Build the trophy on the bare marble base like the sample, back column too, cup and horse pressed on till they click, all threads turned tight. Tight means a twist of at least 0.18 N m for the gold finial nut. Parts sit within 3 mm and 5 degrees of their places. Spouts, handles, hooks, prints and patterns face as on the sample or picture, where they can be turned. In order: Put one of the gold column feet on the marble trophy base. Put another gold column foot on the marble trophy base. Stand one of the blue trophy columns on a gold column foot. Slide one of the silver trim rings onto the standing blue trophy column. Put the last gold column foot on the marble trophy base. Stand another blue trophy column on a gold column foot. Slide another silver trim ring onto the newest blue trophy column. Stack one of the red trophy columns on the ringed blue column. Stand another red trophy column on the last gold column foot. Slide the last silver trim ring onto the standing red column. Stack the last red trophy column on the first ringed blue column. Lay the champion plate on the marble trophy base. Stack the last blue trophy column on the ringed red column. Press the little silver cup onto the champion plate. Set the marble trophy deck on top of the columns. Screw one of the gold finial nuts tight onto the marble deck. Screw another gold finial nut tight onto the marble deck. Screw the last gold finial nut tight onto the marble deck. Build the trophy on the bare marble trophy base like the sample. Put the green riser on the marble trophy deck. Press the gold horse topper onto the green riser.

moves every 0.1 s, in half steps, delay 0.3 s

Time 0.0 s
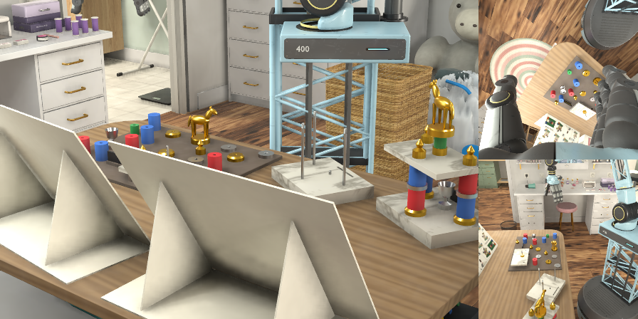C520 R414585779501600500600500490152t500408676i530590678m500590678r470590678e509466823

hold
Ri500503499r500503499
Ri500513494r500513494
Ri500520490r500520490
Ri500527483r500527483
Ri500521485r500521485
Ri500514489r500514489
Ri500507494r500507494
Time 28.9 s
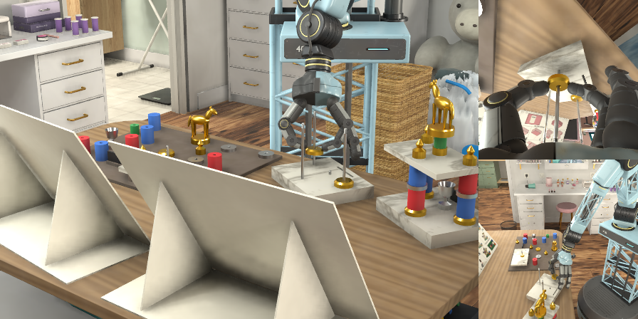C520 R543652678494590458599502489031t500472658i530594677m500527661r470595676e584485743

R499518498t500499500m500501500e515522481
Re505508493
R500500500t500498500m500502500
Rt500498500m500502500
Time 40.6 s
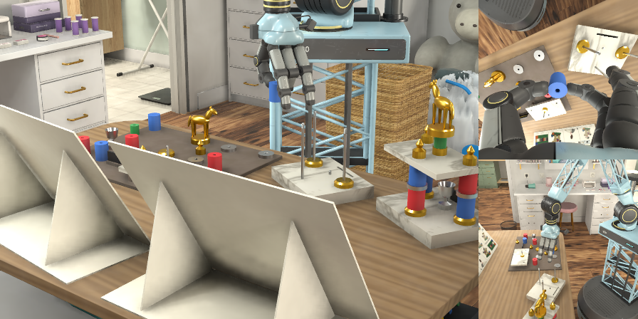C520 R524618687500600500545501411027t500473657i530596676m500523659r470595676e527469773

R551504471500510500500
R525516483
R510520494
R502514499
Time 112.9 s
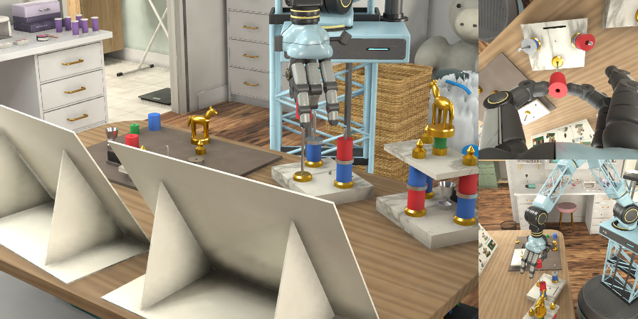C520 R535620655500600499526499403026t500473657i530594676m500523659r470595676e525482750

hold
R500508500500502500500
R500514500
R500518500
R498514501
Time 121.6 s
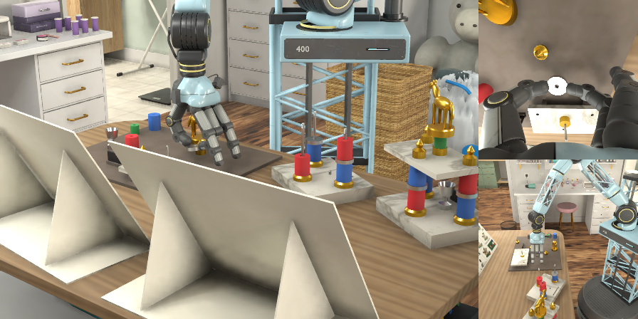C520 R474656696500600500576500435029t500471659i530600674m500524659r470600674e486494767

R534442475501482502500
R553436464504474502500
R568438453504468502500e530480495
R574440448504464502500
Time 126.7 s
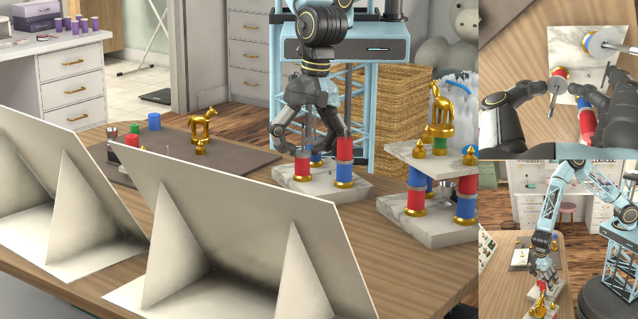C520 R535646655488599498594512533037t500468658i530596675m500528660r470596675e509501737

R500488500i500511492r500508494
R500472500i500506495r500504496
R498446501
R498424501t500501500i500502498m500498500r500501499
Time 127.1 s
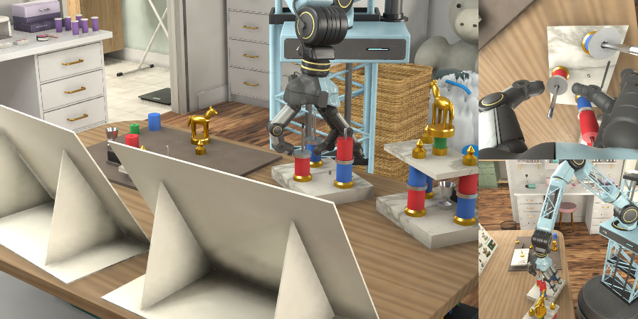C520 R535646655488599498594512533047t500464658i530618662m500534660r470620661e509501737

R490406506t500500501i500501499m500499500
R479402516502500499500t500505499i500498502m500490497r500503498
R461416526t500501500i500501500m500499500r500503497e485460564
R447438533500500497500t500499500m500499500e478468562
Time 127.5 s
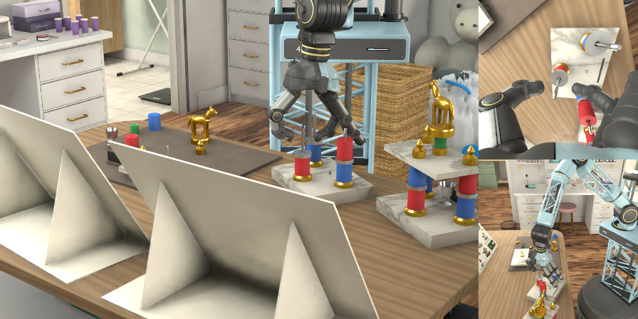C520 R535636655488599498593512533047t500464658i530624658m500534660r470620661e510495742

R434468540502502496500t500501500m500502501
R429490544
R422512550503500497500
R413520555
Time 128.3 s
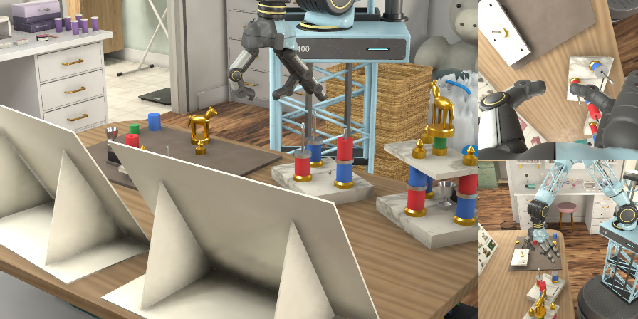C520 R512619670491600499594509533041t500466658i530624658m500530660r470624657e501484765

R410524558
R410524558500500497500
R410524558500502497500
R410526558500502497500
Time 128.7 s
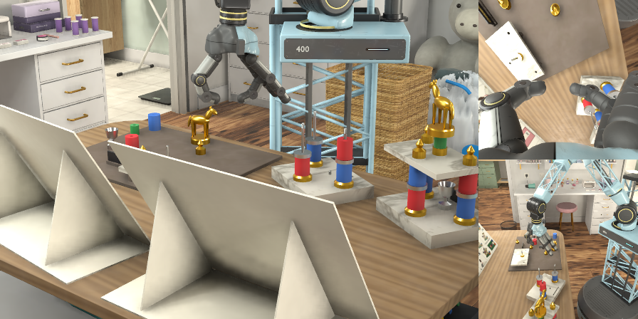C520 R495623680493600499594507534041t500467658i530624658m500530660r470624657e492485775

R409524556500500497500
R408524559
R408526559502500499500e455526545
R410526558503500497500e455530545
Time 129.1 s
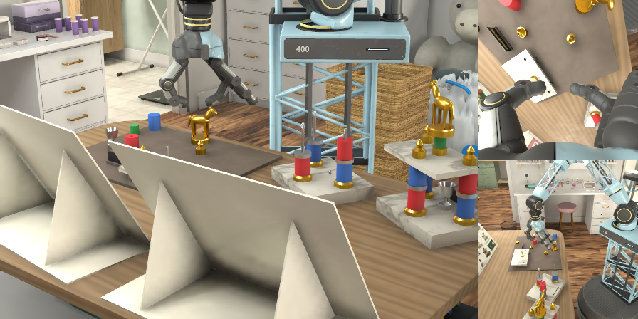C520 R474629693496600499594504533041t500467658i530624658m500530660r470624657e484487784

R410526555502500496500e458530543
R411528557e461528540
R419534553
R428542545502500499500
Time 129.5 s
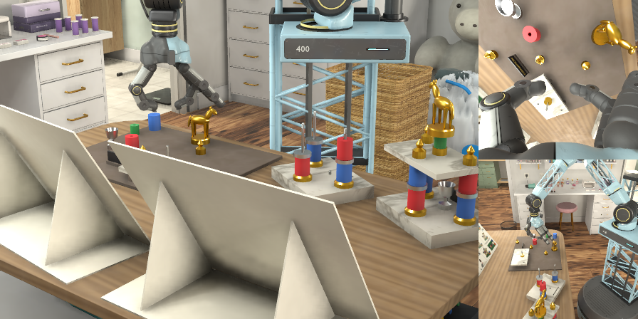C520 R454635705498600500594502534041t500467658i530624658m500530660r470624657e475493794

R451552529
R475554517
R492544507
R498530501
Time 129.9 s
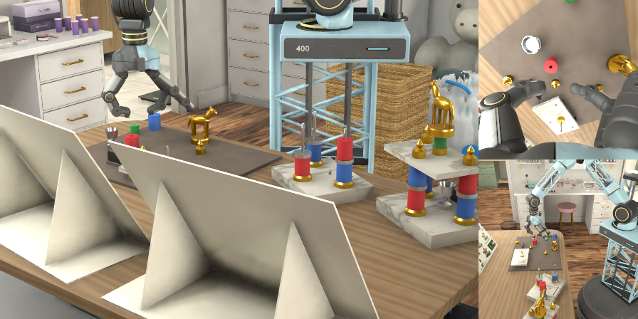C520 R439640715500600500594500534041t500467658i530624658m500530660r470624657e466499801

R502514499
hold
hold
hold
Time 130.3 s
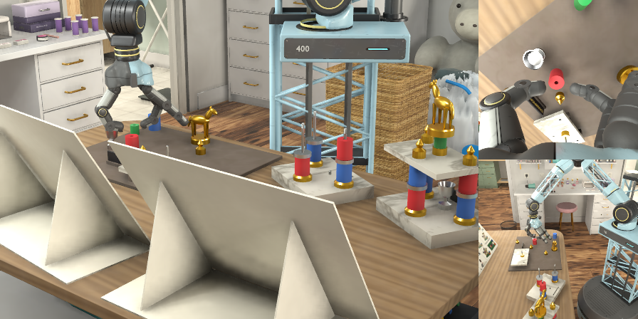C520 R434650718501600501594499534041t500467658i530624658m500530660r470624657e462505800

hold
R499506496499500498500
R498516494497502500500
R496526495
R499528498t500503500m500499500
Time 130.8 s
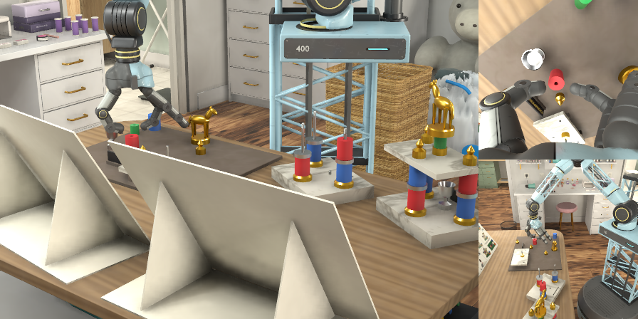C520 R434652717500600501594499534041t500467658i530624658m500530660r470624657e462505799

R499522498t500506500m500496500
R500516500
Rt500504500m500496500
R503504500t500503500m500496500
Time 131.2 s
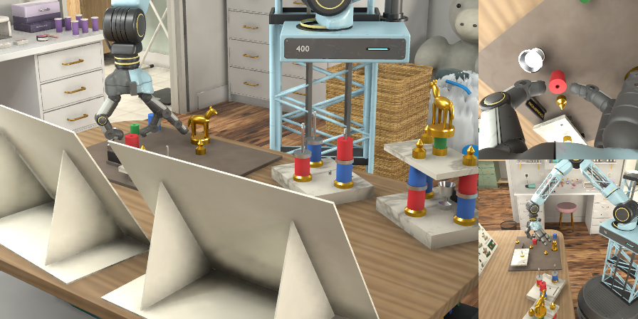C520 R433656717501600500594500533040t500467658i530624658m500530660r470624657e460508798

Rt500498500m500496500
R500500500t500500499m500498499r500499501
R500500500t500504498i500497503m500493497r500494505
Rt500508497i500493506m500489495r500493506
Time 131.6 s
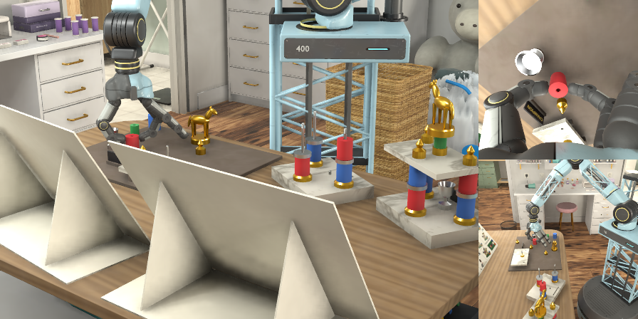C520 R433658717500600499594500533031t500472658i530624658m500526660r470624657e460509797

R500492500t500508497i500490508m500488495r500492506
R500480500t500509497i500492507m500487495r500492506
R500466500i500492506r500492506
R500458500i500493505m500487495r500492505
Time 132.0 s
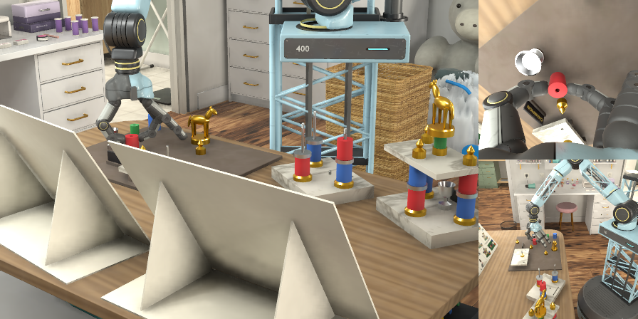C520 R433658716500600499594500533028t500472657i530621660m500524659r470620661e459509797

R500462500r500492505
R500472500r500492505e505492514
R500486500r500492505e501498510
Rr500492504
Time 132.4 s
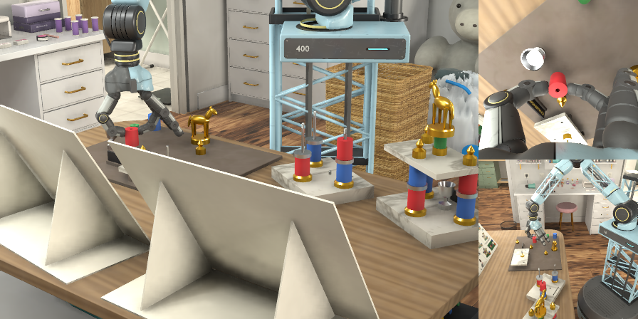C520 R433652716500600499594500533027t500473658i530609669m500524659r470610668e462505799

hold
Ri500502498r500495502
R500498500
R502486499
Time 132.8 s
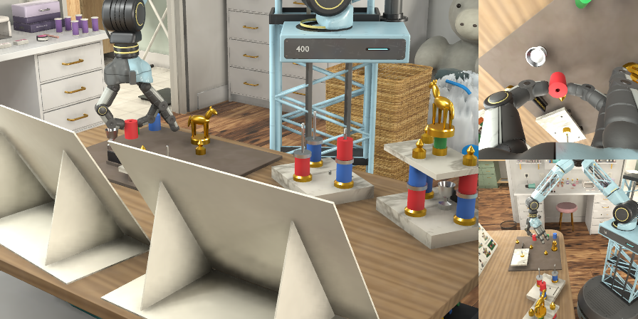C520 R433649717500600499594500533027t500473658i530605672m500524659r470601674e462504801

R506472498r500498501
R522450494
R542438487
R570442473
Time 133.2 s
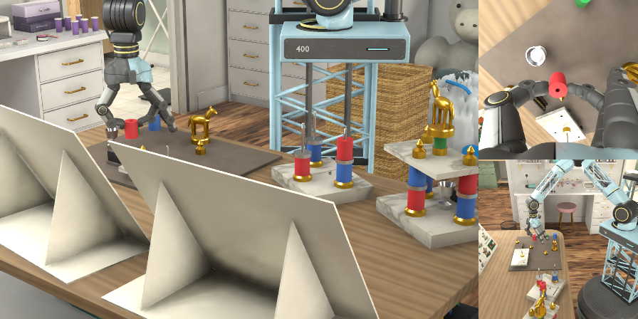C520 R433648716500600499594500533027t500473658i530602674m500524659r470596675e463504801

R592456465
R602466458
R606470457e539470474
R606476460e536474471
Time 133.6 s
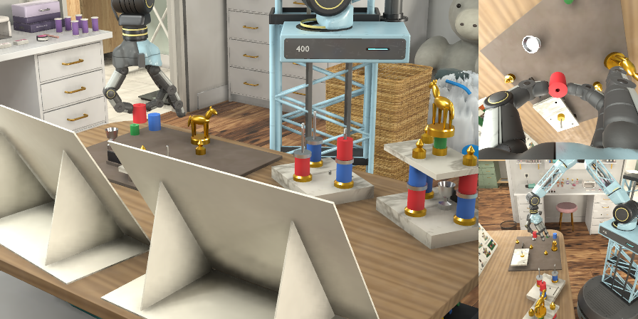C520 R441637714500600499594500533027t500473658i530602674m500524659r470595676e470496801

R606480460
R606478457
R608478459
R606478460
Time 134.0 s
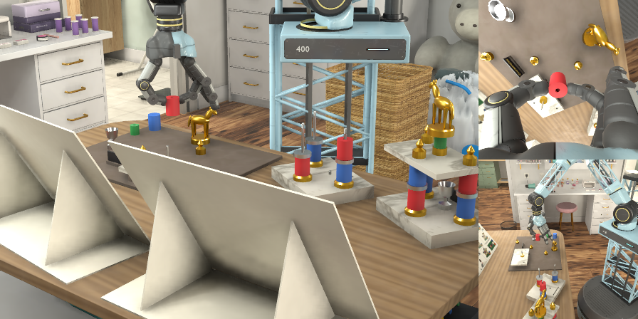C520 R463631706500600499595500533027t500473658i530602674m500524659r470595676e479488795

R606478460
R606478457
R605478459e532490467
R605478459
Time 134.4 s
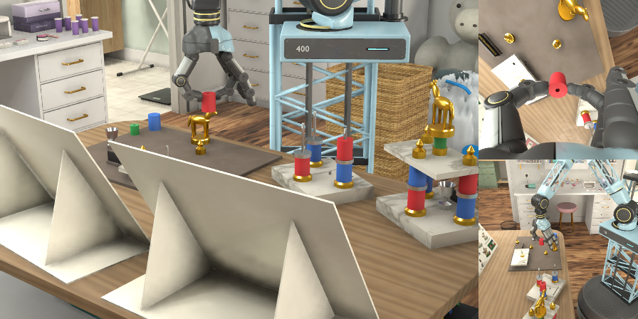C520 R485626698500600500594500533027t500473658i530602674m500524659r470595676e488483787

R606478460
R608478459
R605478459499500498500
R600478460
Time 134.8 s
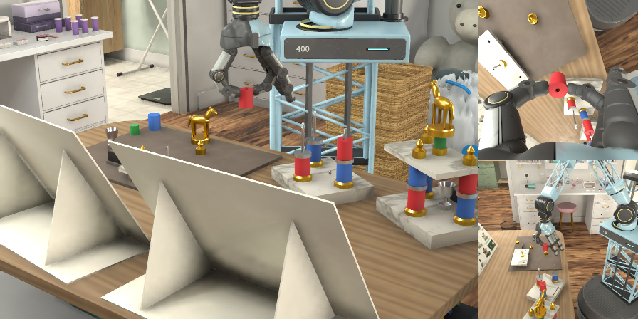C520 R505622690500600500594500533027t500473658i530602674m500524659r470595676e497480780

R596480464
R580490470
R557502477
R531514486
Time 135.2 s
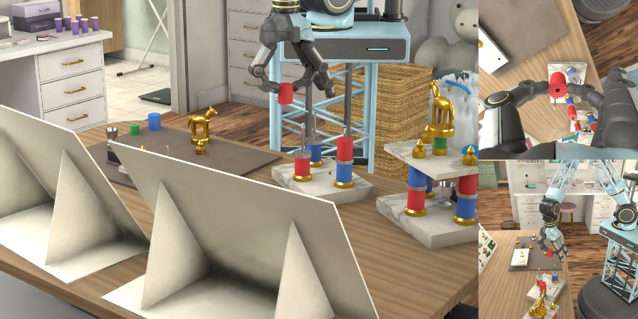C520 R529617681500600499595500533027t500473658i530602674m500524659r470595676e505478772

R512520495
R503514500
hold
R500500500499498498500
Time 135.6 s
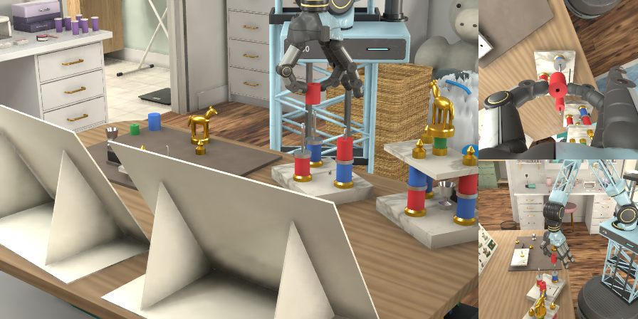C520 R542617676500600500595500533027t500473658i530602674m500524659r470595676e510479765

hold
hold
hold
R503506503
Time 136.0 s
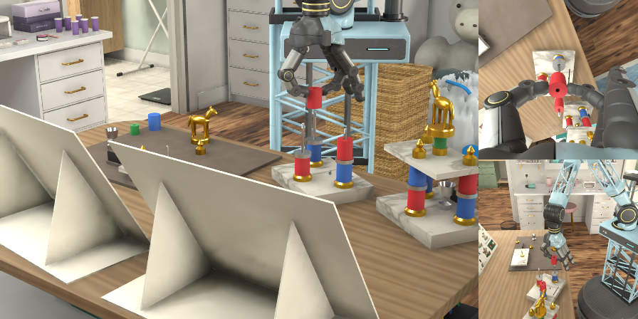C520 R543619676501600499594500533027t500473658i530602674m500524659r470595676e509480764

R502510506503500500500
R502514506
R501514502
R501514502
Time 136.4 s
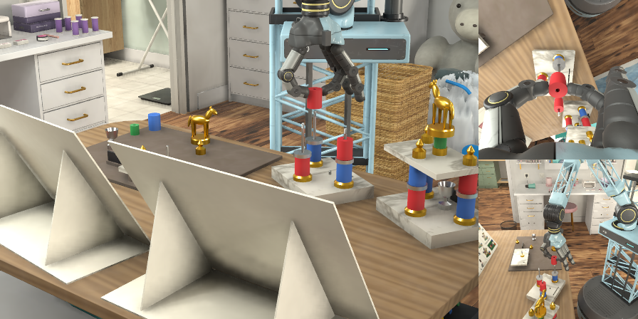C520 R543619676501600499594499533027t500473658i530602674m500524659r470595676e509480764

R500510500
R500506500
hold
hold
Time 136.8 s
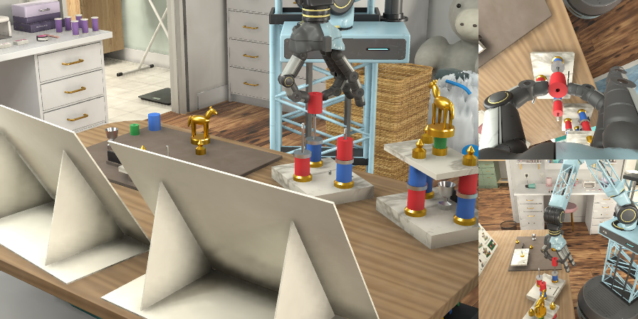C520 R543622677501600500594499533027t500473658i530602674m500524659r470595676e509481762

hold
R500510500
R500522500
R500542500e489520478
R500554500e486526469
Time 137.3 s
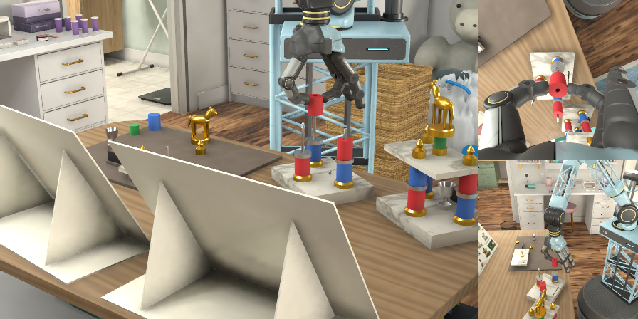C520 R543623677501600500594499533027t500473658i530602674m500524659r470595676e509482762

R500554500e491526468
R500544500t500506497i500505497m500490496e496518474
R500530500t500502499i500502499m500496499e498512483
R500518500t500499500i500501500m500499500e499508490
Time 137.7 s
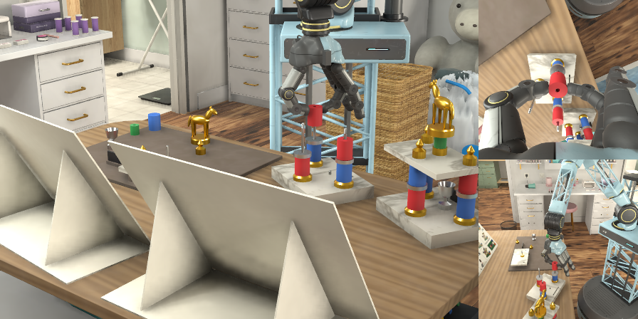C520 R543631677501600500594499533027t500473658i530602674m500524659r470595676e507485758

Ri500499500m500500499e500504497
Rt500499500m500500499
Rt500499500i500498502m500501500
Rt500497500i500501500m500503500r500505497
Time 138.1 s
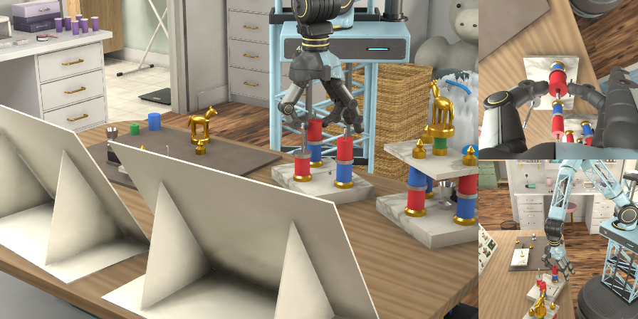C520 R543638677501600500594499533029t500472658i530603674m500525660r470595676e506488753

Rt500494500i500509495m500506500r500513493
Ri500514491m500506500r500520489
Rt500497500i500517488m500503500r500519488
Ri500512491r500514490
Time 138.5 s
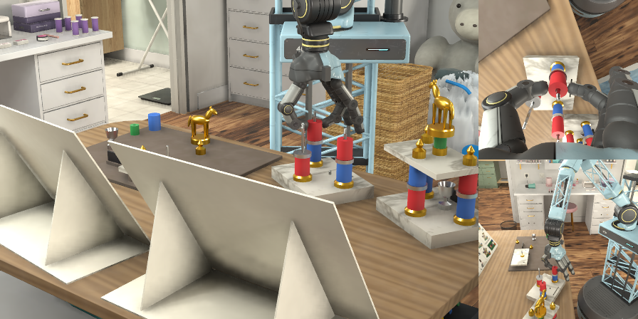C520 R543638677501600500594499533032t500471657i530601674m500526660r470596676e506489754

R500498500i500506495r500510492
R500490500i500505496
R500482500t500501501i500506495r500504497
R500470500r500502498
